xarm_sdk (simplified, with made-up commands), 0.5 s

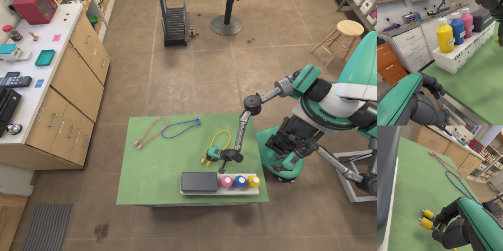R 676 -346 48, 11 -4 -99, 11 -99 5, 3, tips 15 35 125, 23 53 125, 6 52 126, -10 40 63, -21 39 57. L 453 -47 67, 13 -39 -91, -97 -24 -4, 28, tips 15 -26 124, 23 -68 125, 6 -68 125, -10 -40 66, -21 -39 60. Base. Camera 950 -203 1120, -30 -34 -89, -67 74 -6
right.set_servo_cartesian([675.9, -346.0, 47.8, 177.2, -5.9, 6.5])
right.set_gripper_position(26)
right.move_thumb(14.8, 34.6, 124.8)
right.move_index(23.5, 53.2, 125.0)
right.move_middle(6.1, 51.8, 125.8)
right.move_ring(-9.8, 40.2, 63.0)
right.move_little(-20.9, 39.0, 56.8)
left.set_servo_cartesian([452.8, -46.9, 66.7, -177.6, -24.2, -77.4])
left.set_gripper_position(246)
left.move_thumb(15.0, -25.6, 124.4)
left.move_index(23.3, -68.4, 125.2)
left.move_middle(6.0, -68.4, 125.1)
left.move_ring(-9.9, -40.4, 66.1)
left.move_little(-21.5, -39.3, 59.7)
base.move(0.0, 0.0, 0.0)

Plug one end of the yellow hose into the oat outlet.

right.set_servo_cartesian([676.6, -345.9, 50.5, 177.2, -5.9, 6.5])
right.set_gripper_position(0)
right.move_thumb(15.8, 49.5, 119.7)
right.move_index(22.2, 49.0, 122.7)
right.move_middle(5.2, 44.5, 121.7)
right.move_ring(-9.7, 40.2, 58.2)
right.move_little(-20.7, 39.8, 52.9)
left.set_servo_cartesian([453.3, -47.2, 66.6, -177.6, -24.2, -77.4])
left.set_gripper_position(250)
left.move_thumb(14.7, -24.9, 123.9)
left.move_index(23.3, -68.6, 125.2)
left.move_middle(6.0, -68.6, 125.1)
left.move_ring(-9.9, -40.6, 66.0)
left.move_little(-21.0, -39.2, 59.0)
